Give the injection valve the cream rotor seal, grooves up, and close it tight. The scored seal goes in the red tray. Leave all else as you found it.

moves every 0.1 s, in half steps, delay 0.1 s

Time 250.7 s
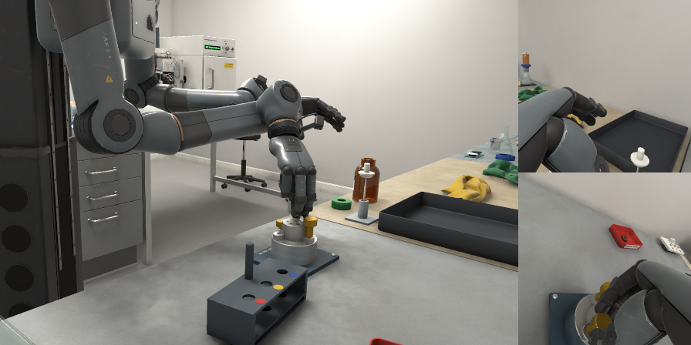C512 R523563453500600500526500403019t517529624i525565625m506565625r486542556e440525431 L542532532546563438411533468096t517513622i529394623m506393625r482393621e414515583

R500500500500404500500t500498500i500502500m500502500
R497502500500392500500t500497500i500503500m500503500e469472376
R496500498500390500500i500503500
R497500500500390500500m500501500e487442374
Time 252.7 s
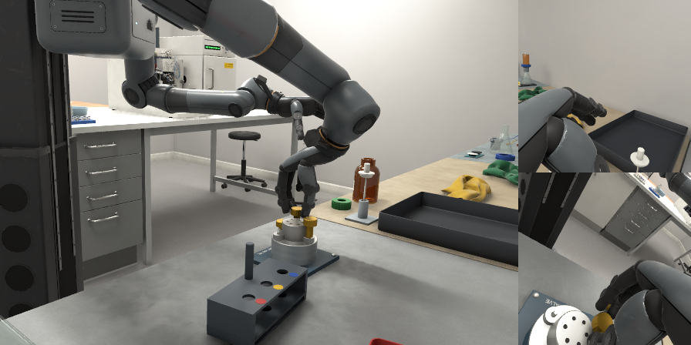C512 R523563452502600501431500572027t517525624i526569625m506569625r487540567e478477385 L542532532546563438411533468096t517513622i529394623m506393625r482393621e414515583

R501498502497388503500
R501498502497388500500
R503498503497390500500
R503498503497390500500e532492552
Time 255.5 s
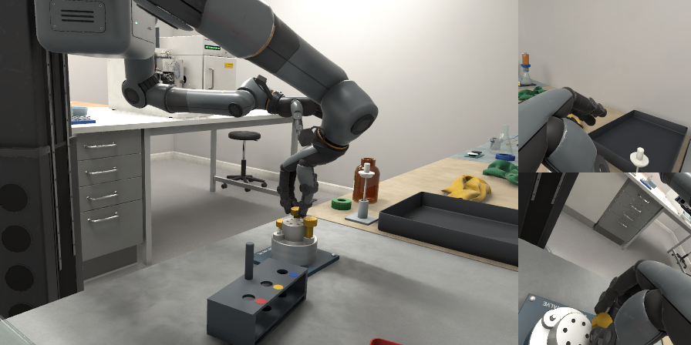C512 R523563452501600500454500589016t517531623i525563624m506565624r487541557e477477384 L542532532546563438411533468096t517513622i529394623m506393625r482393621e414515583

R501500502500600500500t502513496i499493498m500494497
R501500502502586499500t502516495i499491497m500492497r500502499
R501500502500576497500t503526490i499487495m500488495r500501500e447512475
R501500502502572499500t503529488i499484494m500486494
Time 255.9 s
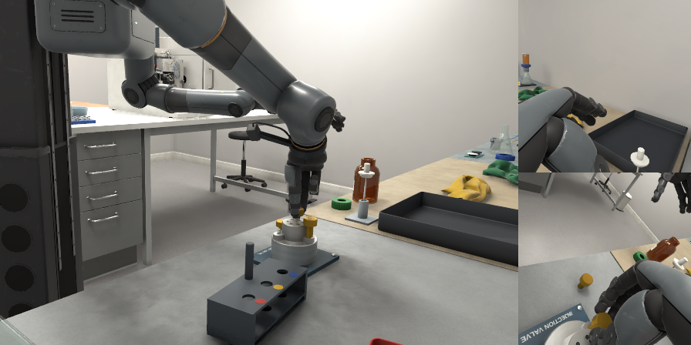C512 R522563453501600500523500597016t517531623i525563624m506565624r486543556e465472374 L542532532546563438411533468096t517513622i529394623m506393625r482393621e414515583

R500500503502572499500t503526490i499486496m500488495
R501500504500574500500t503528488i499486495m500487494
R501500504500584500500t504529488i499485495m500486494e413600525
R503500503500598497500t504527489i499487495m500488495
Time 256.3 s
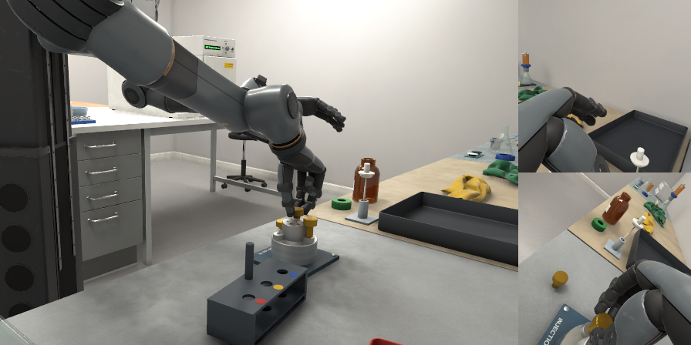C512 R522563453500600500571500571015t517531623i525562624m506564624r486543557e451484372 L542532532546563438411533468096t517513622i529394623m506393625r482393621e414515583

R504498502500608497500t504524491i499489496m500489496
R504498502499612498500t503521493i499490497m500490497e446608594
R506498500497612500500t503519494i499491497m500491497
R504500499499612498500t502517494
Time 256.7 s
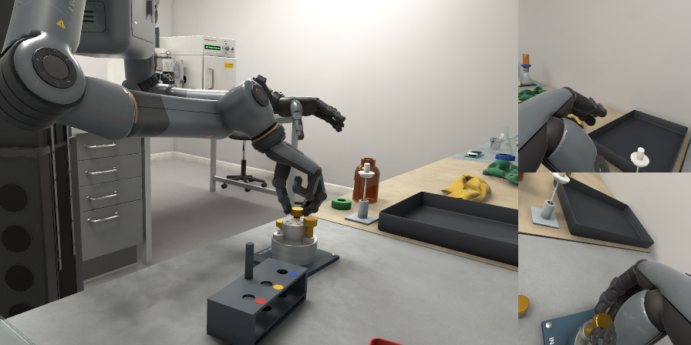C512 R522563453500600500600500497016t517531623i525563624m506564624r486543557e434508387 L542532532546563438411533468096t517513622i529394623m506393625r482393621e414515583

R504500499500612500500t502516495i499493498m500493497e508566623
R503500500498612501500t501514496i500494498m500495498
R503500500498610501500e538532623
R502498499498610501500t501516495i499493498m500494497e549516611
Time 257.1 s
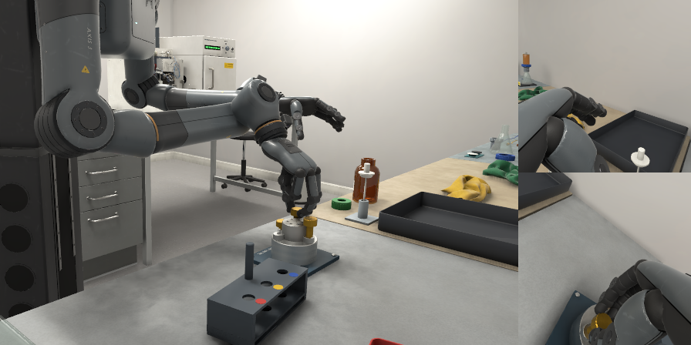C512 R523563453501600501564500423016t517530623i525563624m506564624r486543557e434523413 L542532533546563438411533468096t517513622i529394623m506393625r482393621e413515583

R500498500498580501500t502518494m500493497
R500498500498536501500t502520494i499492498
Rt503520493i499491497m500491496
Rt503522492i499489496m500490496
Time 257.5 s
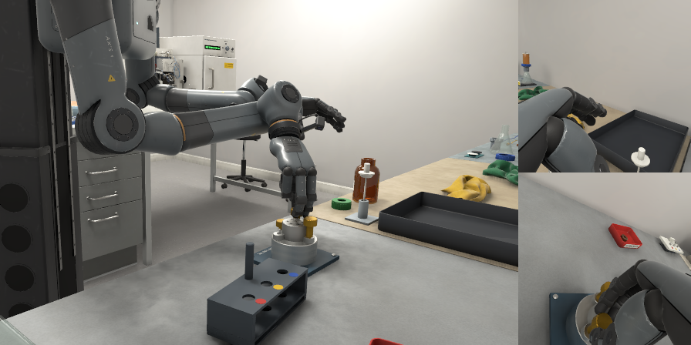C512 R523563453500600500522500402016t517531623i525563624m506564624r486543557e441525430 L542532533546563438411533468096t517513622i529394623m506393625r482393621e413515583

Rt502520493i499491497m500491496
R499498498500498500500t501510498i500496499m500496499
R499498498500496500500t499500500i500501500m500501500
R499498498500470500500t500499500i500501500
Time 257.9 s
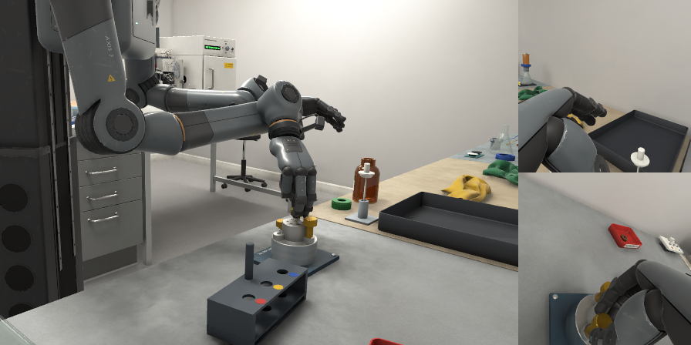C512 R523563453500600500522500403017t517530623i525563624m506564624r486543557e441525430 L542532532546563438411533468096t517513622i529394623m506393625r482393621e414515583

R500500500500428500500t500499500i500502500m500502500
R497500500500402500500t500499500i500502500m500502500e470482389
R494500500500392500500t499498500i500503500m500503500
R497500500500388500500t499498499m500502500e478452371
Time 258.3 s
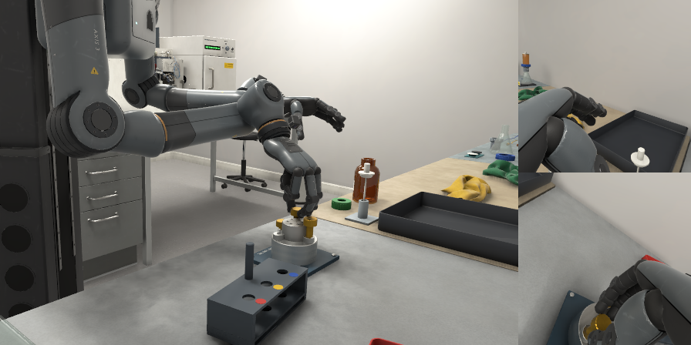C512 R523563453500600499570499429022t517527624i525565624m506567624r486543557e437523416 L542532532546563438411533468096t517513622i529394623m506393625r482393621e414515583

R498502501501388502500m500501500
R497500503501388502500m500499500e502422382
R496500501503388500500t500501500
R496500501503388500500t500500501i500501500m500499500r500499503
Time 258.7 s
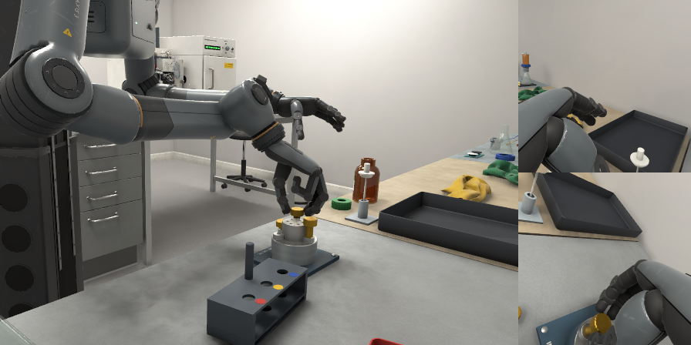C512 R523563453500600499600500504025t516526623i525567624m506568624r486543557e435510390 L542532532546563438411533468096t517513622i529394623m506393625r482393621e414515583

R498498501501386502500m500501500r500498506
R500498500501398502500i500501500r500497507e587380441
R500498497503414500500i500501500r500499505
R500498497503424500500r500500504
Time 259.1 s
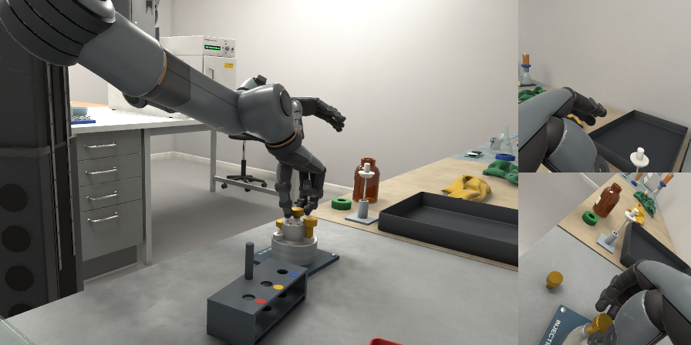C512 R522563453501600499567500574026t516526624i525568624m506568624r487540563e448487373 L542532532546563438411533468096t517513622i529394623m506393625r482393621e413515583

R502498496501428502500t500499500
R502498493501430502500r500500502
R502498496501432502500
R501498502498422501500
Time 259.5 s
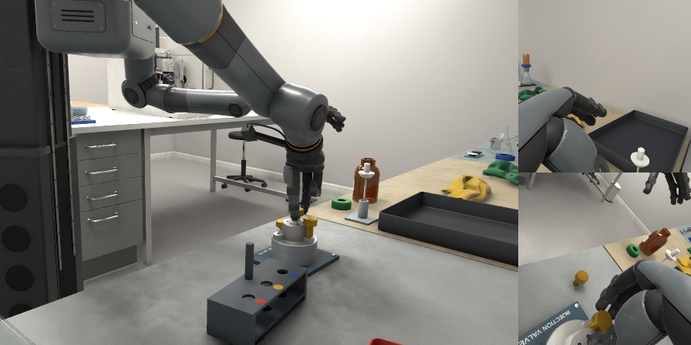C512 R523563452502600500520500598027t516525624i525568624m506568624r487540566e465470373 L542532532546563438411533468096t517513622i529394623m506393625r482393621e413515583

R500496503498406501500
R500496503501394502500
R503498503503388503500
R503498503500388503500
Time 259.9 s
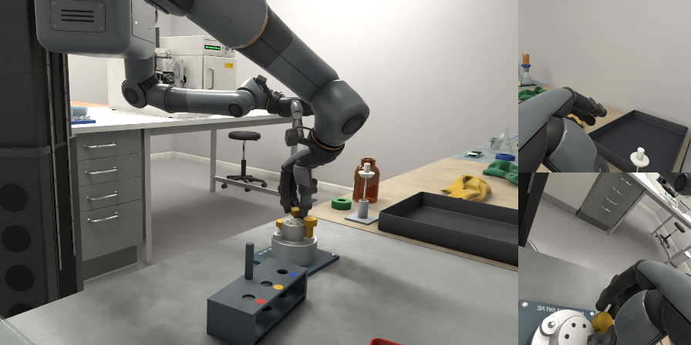C512 R523563452502600500450501587027t516525624i525568624m506568624r487540566e476473381 L542532532546563438411533468096t517513622i529394623m506393625r482393621e413515583

R501498502498388501500
R501498502498388501500e556504574
R501498502498390501500
R503498503497390500500
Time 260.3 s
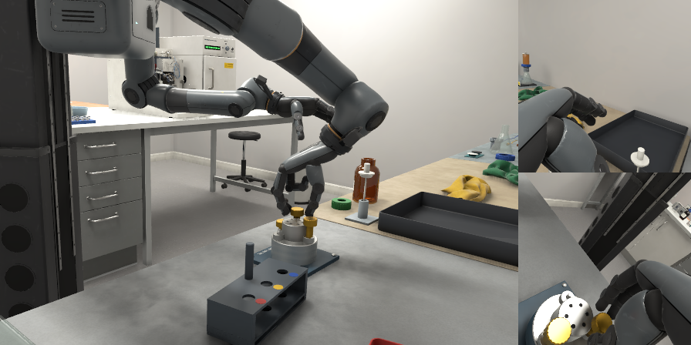C512 R523563453501600502402500521027t516525624i525568624m506568624r487540566e488477396 L542532532546563438411533468096t517513622i529394623m506393625r482393621e413515583

R501500502497388500500e532490552
R501500502497388500500
R500500503499390498500
R498500504500410500500
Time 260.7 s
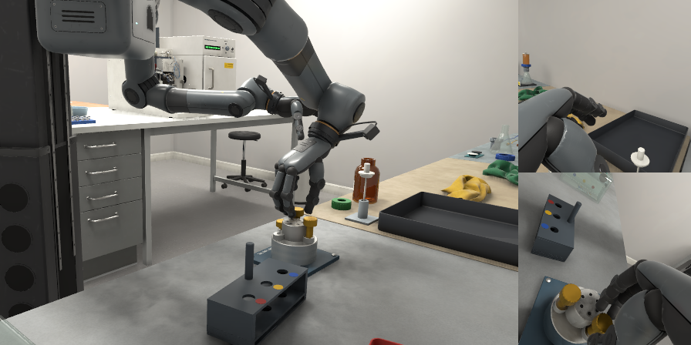C512 R523563453500600501419501442027t516525624i525568624m506568624r487540566e495475407 L542532532546563438411533468096t517513622i529394623m506393625r482393621e413515583

R500498503498452501500
hold
R500500500
hold
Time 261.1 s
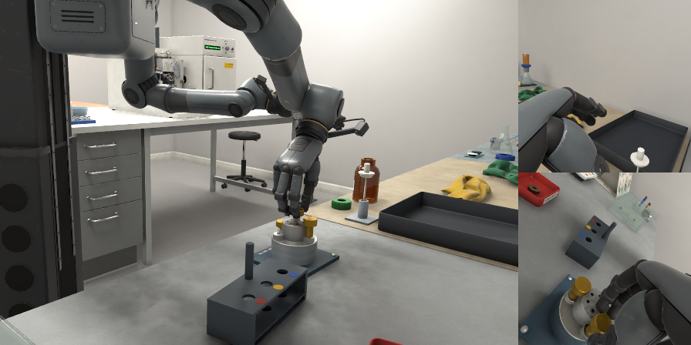C512 R523563453500600501441501420027t516525624i525568624m506568624r487540566e496474409 L542532532546563438411533468096t517513622i529394623m506393625r482393621e414515583

Rt500506500i500496500m500496500
R500500500500502500500
R500500500500504500500i500496500m500496500
Rt501508498i500497499m500497499
